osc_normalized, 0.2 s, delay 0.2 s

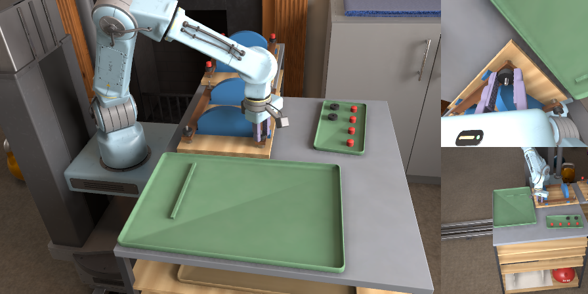R 511 -99 60, 0 0 -100, -52 -86 0, 25. Base. Camera 638 -971 654, -21 79 -58, 98 21 -6

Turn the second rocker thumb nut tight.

[-0.022, 0.016, -0.006, -0.002, 0.000, -0.620, 1.00, 0.000, 0.000, 0.000]
